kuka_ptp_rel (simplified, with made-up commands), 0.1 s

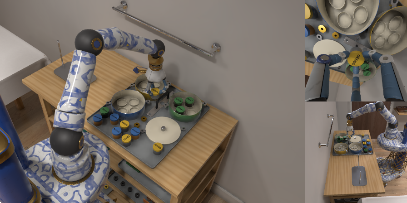R joints -28 40 -39 90 28 57 -18, 580 15 139, 5 -1 -100, 100 -1 5, 37, tips 0 -27 146, 22 13 145, -24 14 146. Torso joints 463. Base. Camera -269 -582 1121, 57 41 -71, 62 -78 5

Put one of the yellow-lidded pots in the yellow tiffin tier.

PTP_REL {A1 0.91, A2 3.84, A3 0.84, A4 -7.62, A5 0.28, A6 3.34, A7 2.89}
GRIP(22.9)
